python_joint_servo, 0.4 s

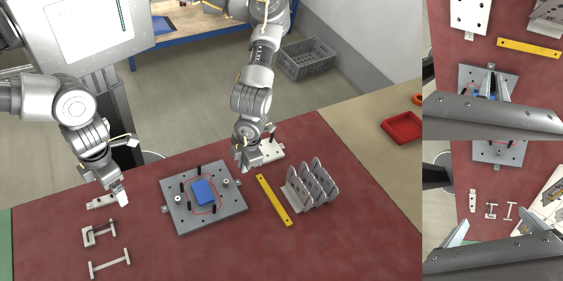R joints 116 24 -122 118 -61 12 -93, 464 -185 230, 0 0 -100, 100 6 0, 110. L joints 94 17 -119 81 -64 8 49, 577 179 102, 0 0 -100, 96 -28 0, 11. Torso joints 849. Camera 914 -244 911, -47 40 -79, 63 78 2
right.servo_j([2.032, 0.412, -2.133, 2.060, -1.063, 0.212, -1.625])
right.gripper.move(0.110)
left.servo_j([1.640, 0.292, -2.069, 1.415, -1.109, 0.139, 0.853])
left.gripper.move(0.011)
torso.move(0.849)

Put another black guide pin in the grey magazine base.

right.servo_j([2.031, 0.409, -2.132, 2.060, -1.063, 0.212, -1.622])
left.servo_j([1.566, 0.101, -2.054, 1.253, -1.105, 0.142, 0.901])
left.gripper.move(0.000)
